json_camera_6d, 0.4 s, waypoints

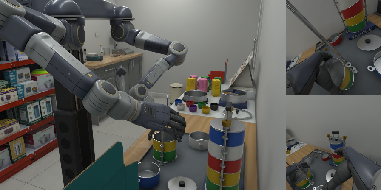R 56 86 712, 22 47 85, 97 -5 -22, 96, tips 15 -17 120, 21 112 122, 4 112 123, -12 112 118, -29 110 99. L 96 195 1013, 2 97 25, -99 -1 14, 96, tips 15 19 119, 21 -112 121, 4 -111 123, -13 -112 119, -28 -106 101. Base. Camera 575, -2 -96 -29
{"right": {"position": [0.056, 0.086, 0.712], "rotation": [0.062, -0.880, 0.471, 0.974, -0.049, -0.219], "gripper": 0.096, "thumb": [0.015, -0.017, 0.120], "index": [0.021, 0.112, 0.122], "middle": [0.004, 0.112, 0.123], "ring": [-0.012, 0.112, 0.118], "little": [-0.029, 0.110, 0.099]}, "left": {"position": [0.096, 0.195, 1.013], "rotation": [-0.135, 0.248, -0.959, -0.991, -0.011, 0.137], "gripper": 0.096, "thumb": [0.015, 0.019, 0.119], "index": [0.021, -0.112, 0.121], "middle": [0.004, -0.111, 0.123], "ring": [-0.013, -0.112, 0.119], "little": [-0.028, -0.106, 0.101]}, "base": [0.000, 0.000, 0.000]}

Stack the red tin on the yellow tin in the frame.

{"right": {"position": [0.056, 0.086, 0.712], "rotation": [0.062, -0.880, 0.471, 0.974, -0.049, -0.219], "gripper": 0.096, "thumb": [0.015, -0.017, 0.120], "index": [0.021, 0.112, 0.122], "middle": [0.004, 0.111, 0.122], "ring": [-0.012, 0.112, 0.119], "little": [-0.029, 0.110, 0.099]}, "left": {"position": [0.096, 0.187, 1.010], "rotation": [-0.135, 0.248, -0.959, -0.991, -0.011, 0.136], "gripper": 0.096, "thumb": [0.015, 0.017, 0.120], "index": [0.021, -0.114, 0.120], "middle": [0.004, -0.111, 0.123], "ring": [-0.012, -0.113, 0.119], "little": [-0.028, -0.110, 0.099]}, "base": [0.000, 0.000, 0.000]}
